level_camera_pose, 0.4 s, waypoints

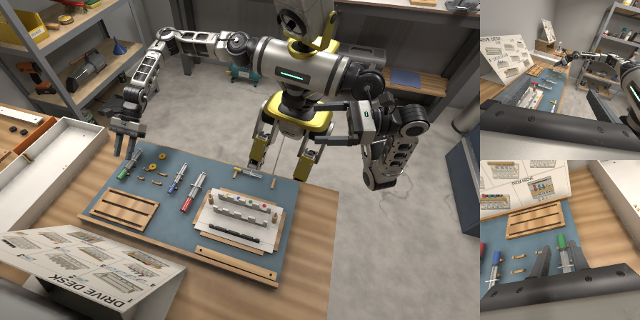R -411 668 547, -24 67 -71, -95 0 32, 36. L 199 445 467, -97 17 16, 16 0 99, 110. Base. Camera 771, 0 79 62, 100 1 0
R397667387476567429405500532036 L550611367403517516516500599110 B500500500

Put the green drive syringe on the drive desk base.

R397681385477567429405500530036
